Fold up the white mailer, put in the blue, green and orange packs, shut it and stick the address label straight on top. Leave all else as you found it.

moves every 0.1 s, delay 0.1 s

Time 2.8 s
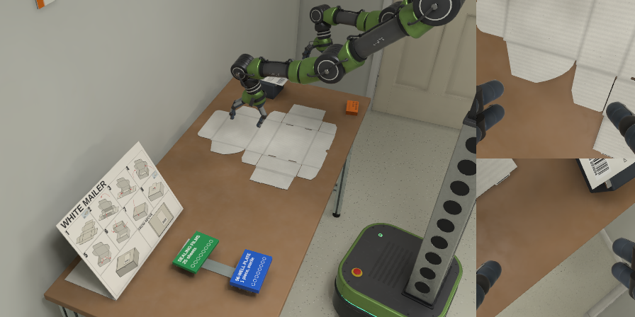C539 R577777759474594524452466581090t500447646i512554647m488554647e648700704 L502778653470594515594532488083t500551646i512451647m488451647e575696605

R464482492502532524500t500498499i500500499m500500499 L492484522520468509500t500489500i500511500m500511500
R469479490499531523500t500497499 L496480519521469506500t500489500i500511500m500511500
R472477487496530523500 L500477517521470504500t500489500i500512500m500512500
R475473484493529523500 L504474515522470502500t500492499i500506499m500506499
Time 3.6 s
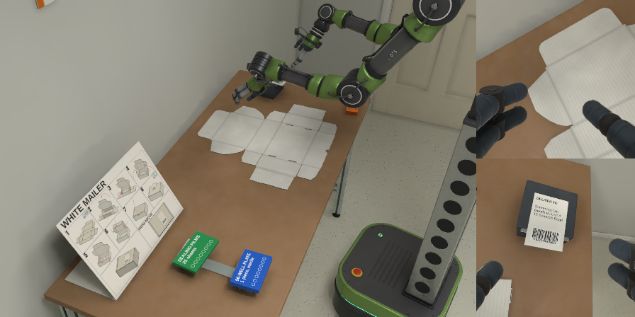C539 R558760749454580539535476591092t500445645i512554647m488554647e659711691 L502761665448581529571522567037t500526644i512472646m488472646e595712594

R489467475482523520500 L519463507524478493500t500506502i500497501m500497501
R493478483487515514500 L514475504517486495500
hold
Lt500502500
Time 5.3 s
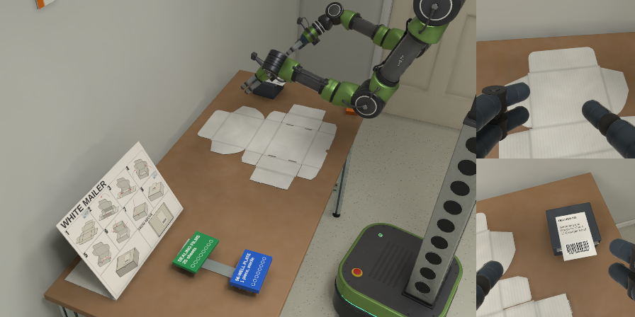C539 R554752741447577535555500583092t500445645i512554647m488554647e665714685 L508751665447577535555500583045t500532645i512470647m488470647e605716587

B456496541
B450495547
B450495546
B458497538
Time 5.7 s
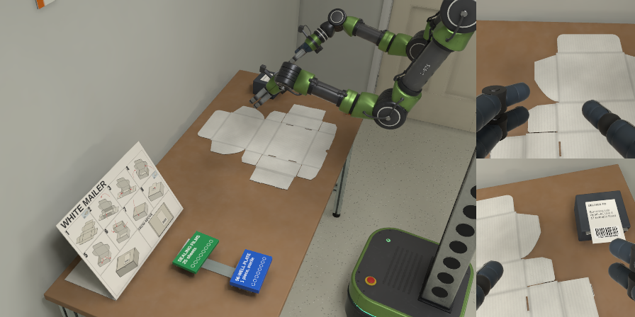C539 R556751715442577529545500589092t500445645i512554647m488554647e674715673 L520750634442576529545500589045t500532645i512470647m488470647e627716568

B474498524
B491499510
hold
hold
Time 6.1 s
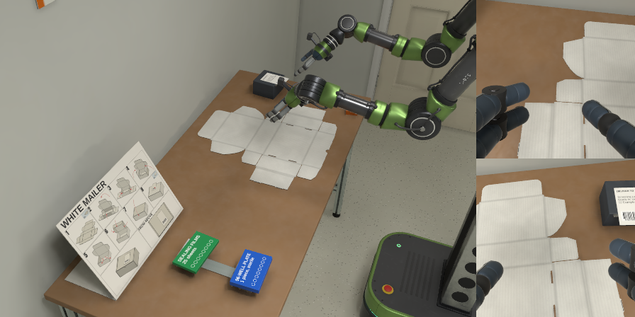C539 R559751703441576525539500592092t500445645i512554647m488554647e675714669 L527750620440576525539500592045t500532645i512470647m488470647e633715563

hold
hold
hold
hold
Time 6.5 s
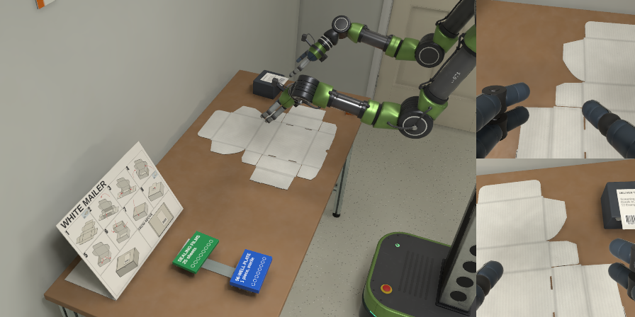C539 R557751704441577525539500592092t500445645i512554647m488554647e676715669 L525751621441577525539500592045t500532645i512470647m488470647e634716563

hold
hold
hold
hold
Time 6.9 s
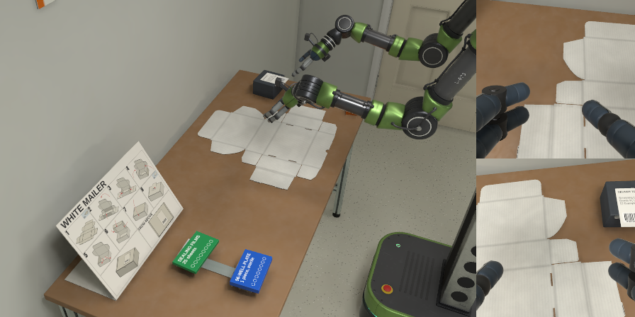C539 R557752704441577525539500592092t500445645i512554647m488554647e675714669 L526751621441577525539500592045t500532645i512470647m488470647e634716563

hold
hold
R502499499 L502499499
R501504500e497503501 L501503500e497503501
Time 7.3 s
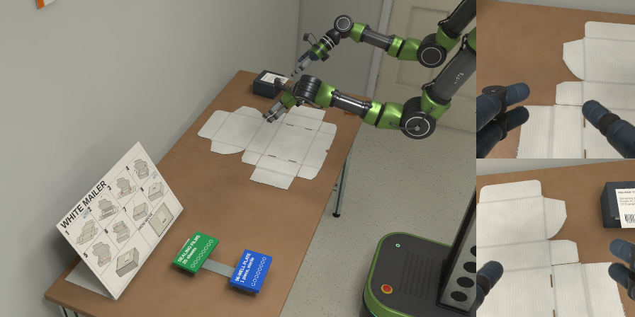C539 R557751704441577525539500592092t500445645i512554647m488554647e676714669 L526751621441577525539500592045t500532645i512470647m488470647e634716563

R500510500e497509501 L500510500e497509501
R500518500e498517501 L500518500e498517501
R500524500e498522501 L500524500e498523501
R501530499e499526501 L501530500e499526501
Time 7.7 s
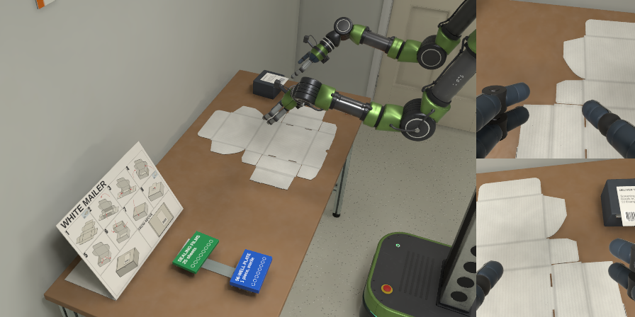C539 R557756704441577525539500592092t500445645i512554647m488554647e676719669 L526755621441577525539500592045t500532645i512470647m488470647e634720563

R501531499e499527501 L501531499e499527500
R502529499e499527501 L502530499e499527500
R501527500e498526501 L501527499e498526501
R501526500e498526501 L501526500e498526501
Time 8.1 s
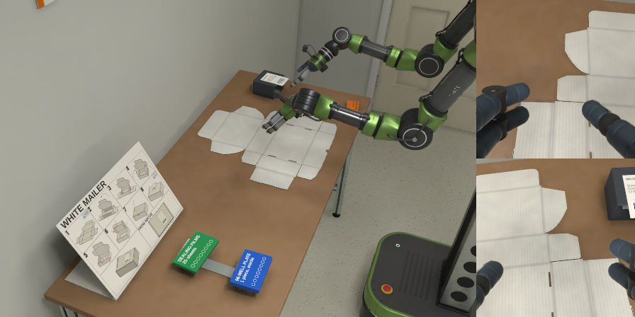C539 R557766704441577525539500592092t500445645i512554647m488554647e676728669 L526765621441577525539500592045t500532645i512470647m488470647e634730563

R501526500e498526501 L501526500e498526501
R501525500e498526501 L501525500e498526501
R501525500e498526501 L501525500e498526501
R501525499e498526501 L501525499e498526501
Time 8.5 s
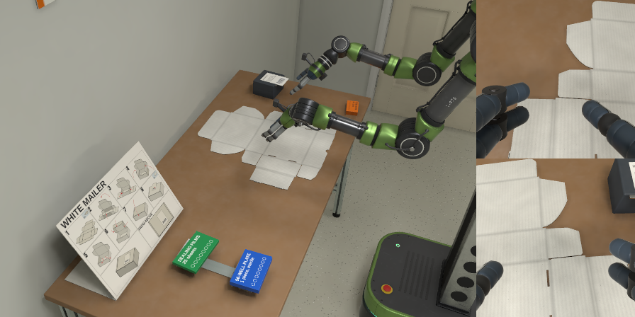C539 R557775704441577525539500592092t500445645i512554647m488554647e676737669 L526774621441577525539500592045t500532645i512470647m488470647e634738563

R501526499e498526501 L501526499e498526501
R501526499e499526501 L501526499e499526501
R501525500e499526501 L501525500e499526501
R501525500e499526501 L501525500e498526501
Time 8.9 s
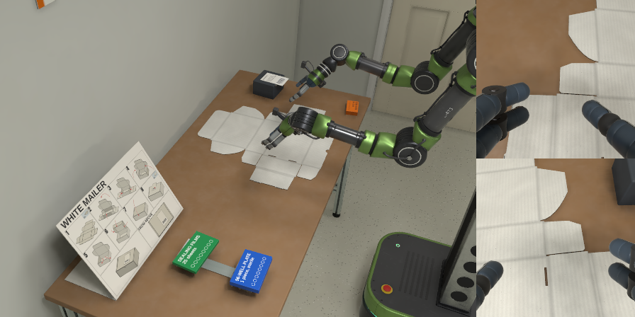C539 R557784704441577525539500592092t500445645i512554647m488554647e676746669 L526783621441577525539500592045t500532645i512470647m488470647e634747563

R501523500e498526501 L501524500e498526501
R501520500e498526501 L501520500e498526501
R501513500e498520501 L501513500e498520501
hold
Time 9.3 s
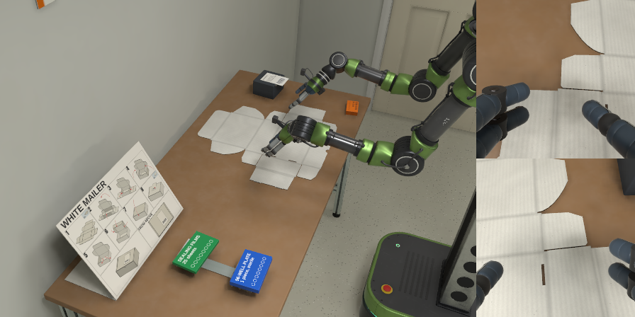C539 R557792704441577525539500592092t500445645i512554647m488554647e675755669 L526791621441577525539500592045t500532645i512470647m488470647e634756563

hold
R501500499
hold
hold
R493511510501499502500 L491512504501499502500
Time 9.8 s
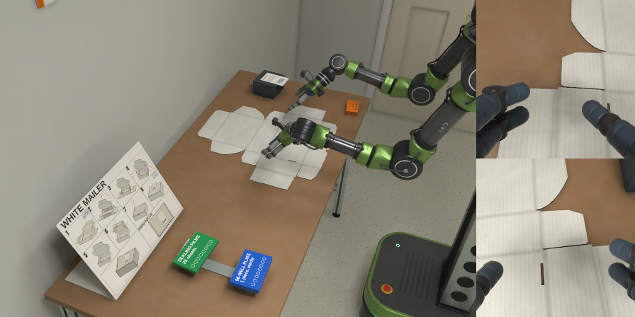C539 R557792704441577525539500592092t500445645i512554647m488554647e675756669 L526792621441577525539500592045t500532645i512470647m488470647e634757563

R485523520502499505500 L479524508502499505500
R476536533503498508500 L467538514503498508500
R472543538504498509500 L460544517504498509500
R474541536503498508500 L465543515503498508500
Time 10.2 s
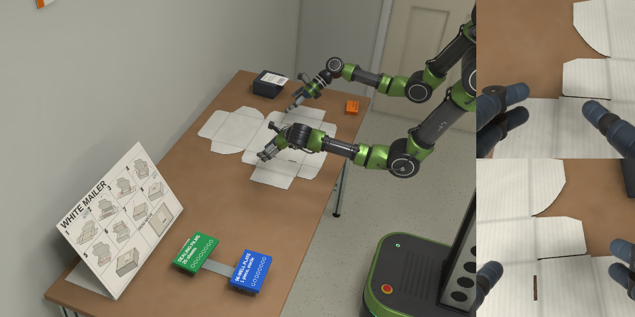C539 R551800711436573526538500593092t500445645i512554647m488554647e669752675 L518800624436573526538500593045t500532645i512470647m488470647e627754566

R481537528503498506500 L473538511503498507500
R491531517502499504500 L486531505
R500526506 L498526500
R515517495499500498500 L513517492499500498500
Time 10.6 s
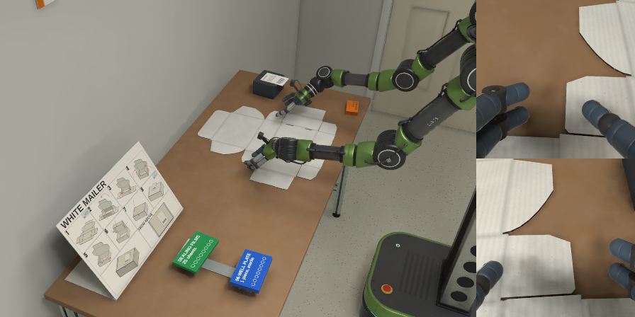C539 R544813720431567526536500593092t500445645i512554647m488554647e660745681 L509813628431567527536500593045t500532645i512470647m488470647e619750568

R528508486498501495500 L527508485498500495500
R541504478497501492500 L539504479496501491500m500499500
R548503473495501490500 L546504475496501490500
R550503472494501489500 L548503474496500489500
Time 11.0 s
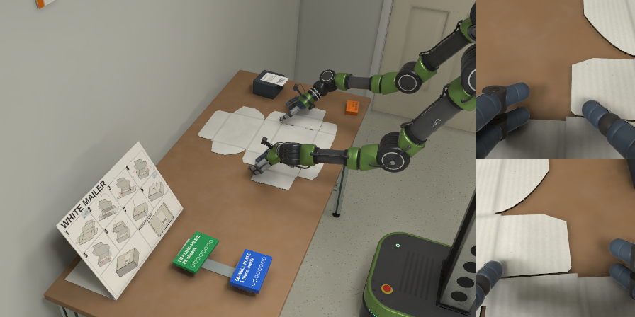C539 R553815716435571526536499593093t500445645i512554647m488555646e670752676 L517815623435571526537500593045t500532645i512470647m488470646e628755565

R551503472494501488500 L548503473496500488500m500498501
R551503472494501488500m500498501 L549503473495500487500
R551503471494501488500 L549504472495500487500m500497501
R551503470493501487500m500497501 L549504472495500486500
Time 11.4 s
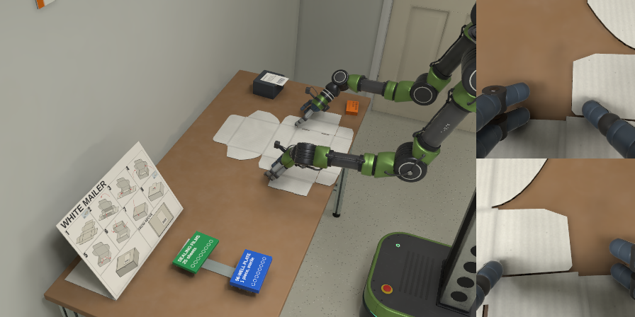C539 R569815707444580523536499593093t500445645i512554647m488556646e683758668 L533815615444580522537501593045t500532645i512470647m488470646e641759560

R550504470493502487500 L548504472495500486500
R546504473493502488500m500496501 L544504474495501486500m500496501
R539502476494501489500 L538502478496501488500m500496502
R524491482495501492500 L527489487496502493500
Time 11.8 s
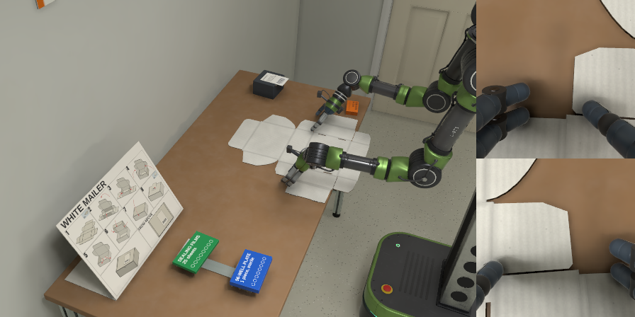C539 R585816698456588519538499593093t500445645i512554647m488556646e693761662 L548815607456588518538501592045t500532645i512470647m488470646e649761557

R507479484m500496501 L519474496496505499500
R489472475497501496500 L525465500492516508500m500499500
R479474461497500495500m500500499 L539464499488528515500m500502499
R474481448497500494500m500502499 L552469496484536521500
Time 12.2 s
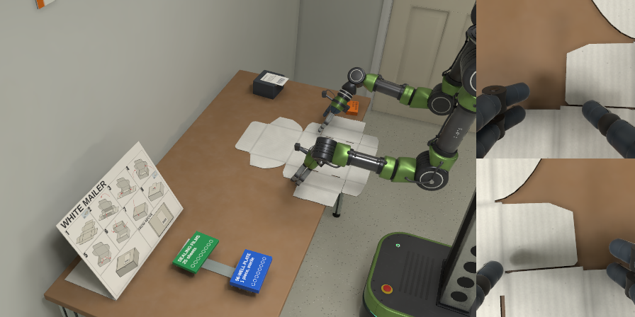C539 R587810691462591516538500592091t500445645i512554647m488552647e692761661 L556808605456589516548507588047t500532645i512470647m488466648e656763555

R474486444497500494500 L555472494483539523500m500502499
R478490449498500495500 L551476494484536521500
R482492460498500496500 L543481495486531517500
R489496475 L528487497491520511500
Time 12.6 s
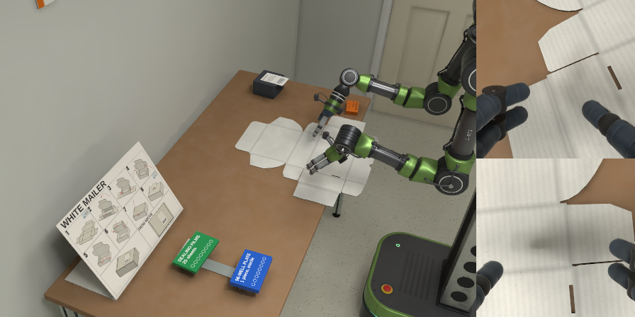C539 R579805674469594514538499592092t500445645i512554647m488554646e686760660 L573799603443579522573537557046t500532645i512470647m488469646e672763550

L515494498
hold
hold
L501499500
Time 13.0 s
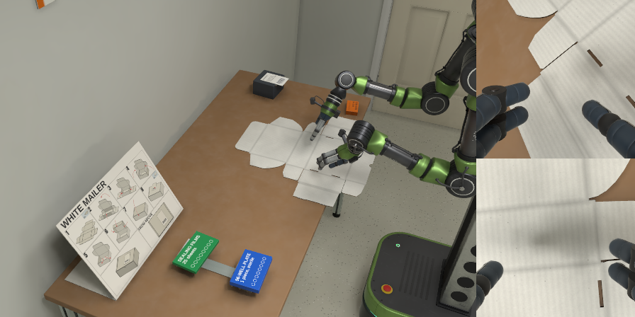C539 R577805669470595513538500592092t500445645i512554647m488554646e684760659 L578796603441577525577545545046t500532645i512470647m488469646e675762548

hold
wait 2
R501499500 L500500501
hold
hold
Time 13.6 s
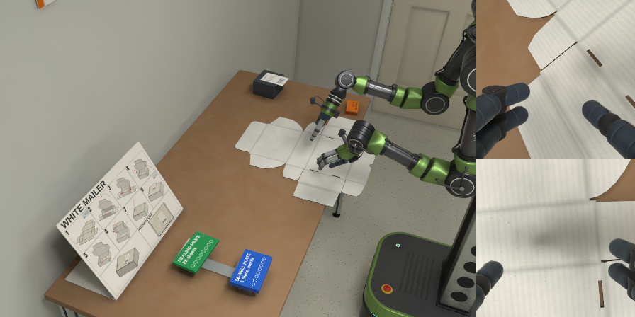C539 R577805669470595513538500592092t500445645i512554647m488554646e684760659 L578796603441577525577545545046t500532645i512470647m488469646e675762548

hold
B499500500
B490499501
B476498503
R504497499 L503498499500500501500 B466497504
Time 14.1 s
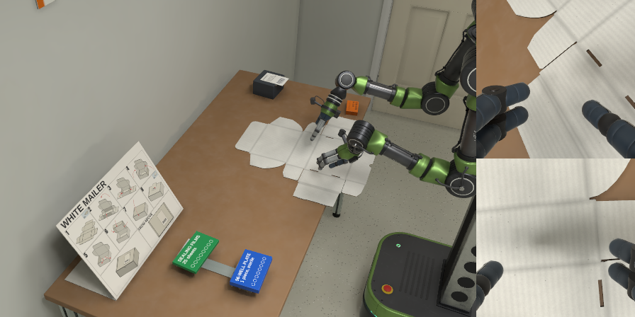C539 R578805668470595512538500593092t500445645i512554647m488554646e688760658 L579797602441577524577545545046t500532645i512470647m488469646e680762547

B466497504
B477498503
L498501501
hold
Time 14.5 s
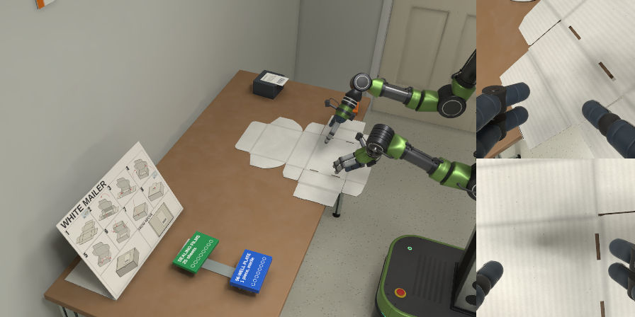C539 R592803662469594513537500593092t500445645i512554647m488554646e698760655 L594795596439576524576546546046t500532645i512470647m488469646e690762543

hold
hold
hold
hold
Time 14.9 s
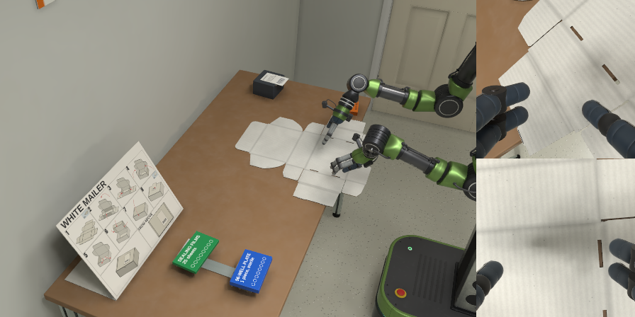C539 R588805664470595512537500593092t500445645i512554647m488554646e697760655 L590797598441577524577545546046t500532645i512470647m488469646e689762543

hold
R500501500
hold
hold
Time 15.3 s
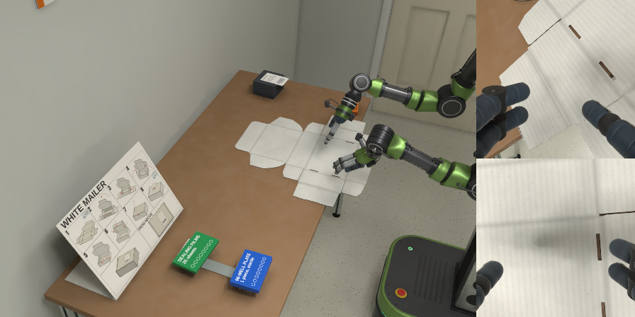C539 R590805663470595512537500593092t500445645i512554647m488554646e697760655 L591796597440577524576545546046t500532645i512470647m488469646e689762543

hold
hold
R500509497501500497500 L514501507495506505500
R497520494502500494500 L527503516490512510500
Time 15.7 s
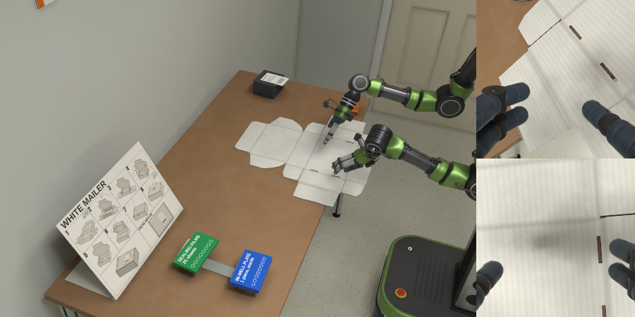C539 R590805663470595512537500593092t500445645i512554647m488554646e697760655 L591796597440576524576546546046t500532645i512470647m488469646e690762543

R495526493502500493500 L543506526484519516500
R497526495502500494500 L553507532481523520500
R499523497 L559508535479526522500
R500520498 L561509535479527522500
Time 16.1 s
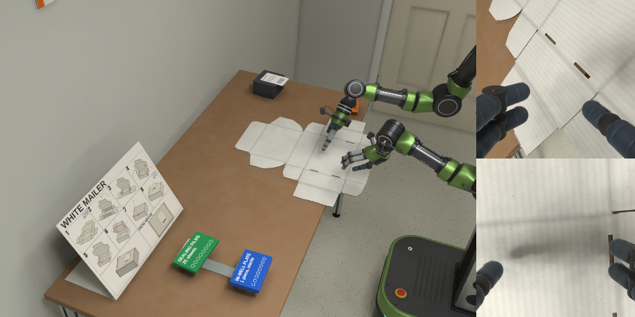C539 R588813661477596515537495593092t500445645i512554647m488554646e693758655 L604799606432570524573565519046t500532645i512470647m488469646e695760532

R501514499 L559512534480525521500
L554517530483522518500
L541523523489515512500
Rt500499501 L528528514494509506500
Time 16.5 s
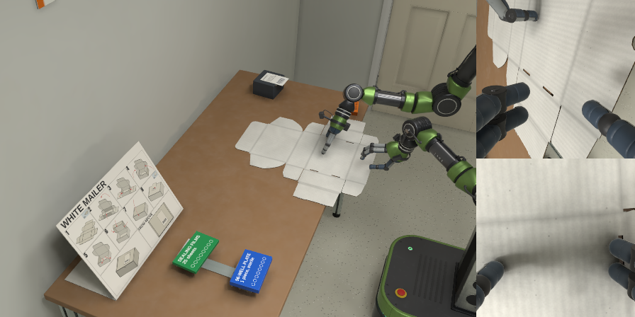C539 R588816661476596513537496593092t500445645i512554647m488554646e692758655 L623803617424559529557581484046t500532645i512470647m488469646e687759524

L514533507
L503536504
Rt500498501 L493532504
L485525507
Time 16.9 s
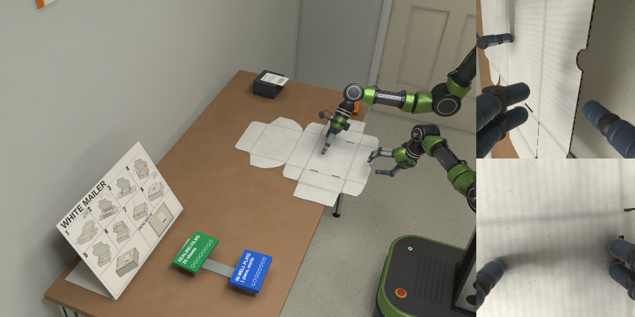C539 R588816661476596513537497593091t500446645i512554647m488554646e692758655 L628814620424557530553582478046t500532645i512470647m488469646e686760525

Rm500500501 L477514509
L473504511
L477490509
Rt500497500 L484477506501499500500
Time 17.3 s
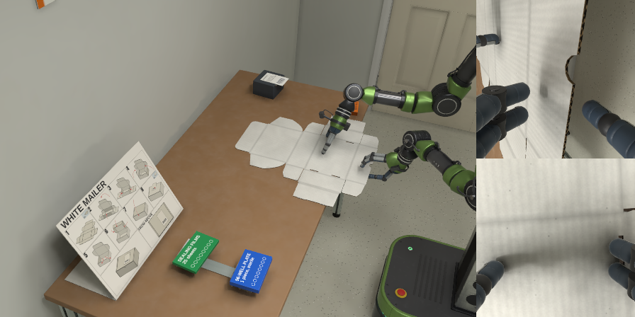C539 R588815661476596513537497593091t500445646i512554647m488554647e692758655 L621818623424557531553582479046t500532645i512470647m488469646e686761531

Rm500501500 L489466503505496498500
L490459501509493496500
L483459502513490495500
L476462504516488494500t500496500
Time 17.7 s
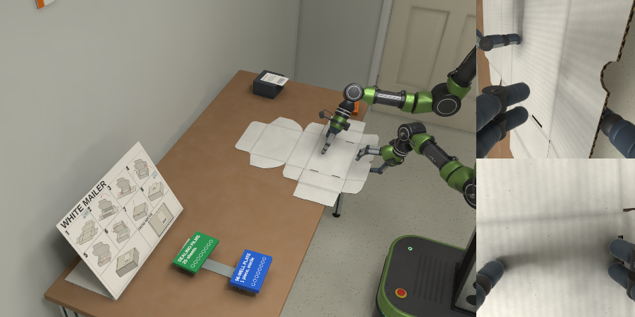C539 R588815661476596513537497593092t500445646i512554647m488554647e692758655 L617808624424558530556581486050t500537646i512470647m488469646e687761532

L469471507515488494500t500493499
L464480510514489494500t500491499
Rt500497500 L460489513512490494500t500490499
Rt500497500 L458496514510491494500t500490499
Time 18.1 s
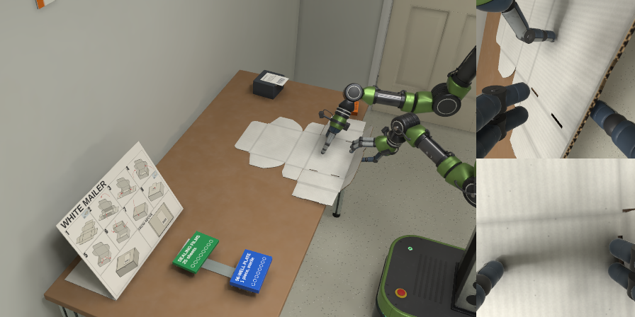C539 R588815661476596513537497593092t500445646i512554647m488554647e692758655 L607799626425558530563578506050t500537646i512470647m488469646e686762538

Rm500502500 L462502513508493495500t500490499
L468508511506495497500t500491499
L476512508t500493499
L483513505
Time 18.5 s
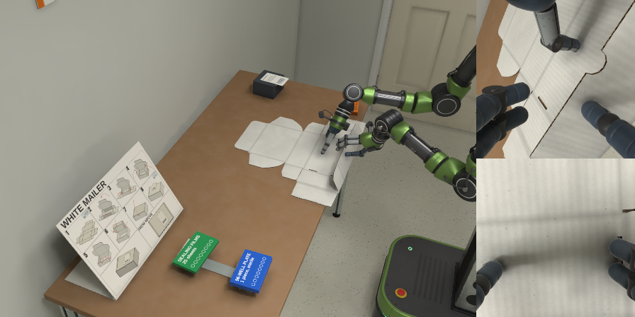C539 R588816661476596513537496593093t500444645i512554647m488554647e692758655 L596800630426560530566573518043t500529645i512470647m488469646e681763545

L490510503501499500500t500498500
Lt500500501
L496504501t500502501
Lt500504501
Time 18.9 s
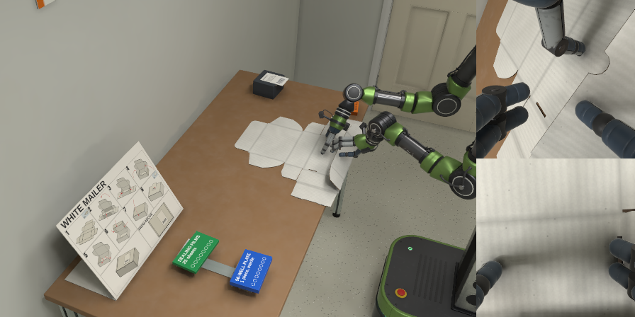C539 R588816661476596513537496593093t500444645i512554647m488554647e692758655 L593802630426560530567572519039t500525644i512470647m488469646e680763547

Lt500506502
Rt500499501 Lt500507502
Lt500508502
Lt500509502
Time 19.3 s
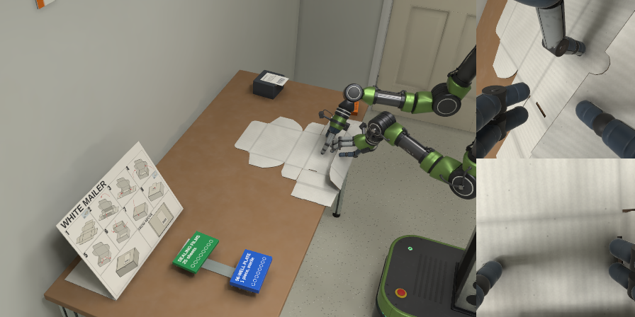C539 R588815661476596513537497593093t500444646i512554647m488555647e692758655 L593802630426560530567572519041t500527644i512470647m488469646e680763547

Lt500509502
Ri500499500m500500501 Lt500510502
Rt500505500i500495500m500496500 Lt500511503
Rt500510500i500492500m500491500 Lt500512503
Rt500514500i500490500m500488500 Lt500513503
Rt500511501i500495501m500492501
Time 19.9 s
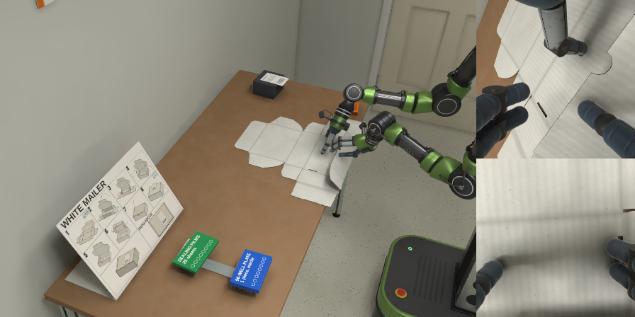C539 R588816661476596513537497593088t500446645i512548647m488552646e692758655 L593802630426560530566572519042t500529645i512470647m488469646e680763547

Rt500507501i500501501m500496501 Lt500513502
Rt500503500i500504500m500499500 Lt500513502
Rt500502500i500505499m500501500 Lt500514502
Rt500501500 Lt500515502
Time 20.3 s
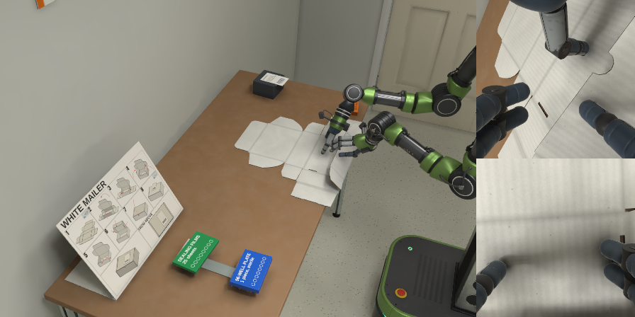C539 R588815661476596514537496593084t500447645i512548647m488550647e692758655 L593802630426560530566572519043t500529645i512470647m488469646e680763547

Rt500500501i500504500m500502500
Rm500503500 Lt500516501
Rt500500501
Ri500501500m500503500 Lt500517501
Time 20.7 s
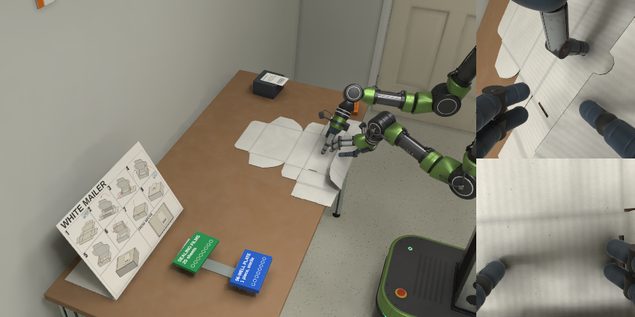C539 R588815661476596513537496593088t500447645i512552647m488550646e692758655 L593802630426560530566572519044t500530645i512470647m488469646e680763547

Rt500499500i500501500
hold
Rm500503500
Lt500516501
Lt500516502
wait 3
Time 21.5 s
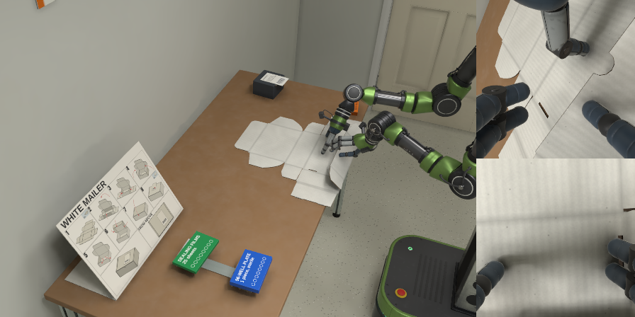C539 R588816661476596514537496593089t500446645i512553647m488551646e692758655 L593801630426560530566572519046t500532645i512470647m488469646e680763547

Ri500501500
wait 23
L508499496501499500500
L518492490502497498500
L527490481506494495500
L531490475510489491500t500504500
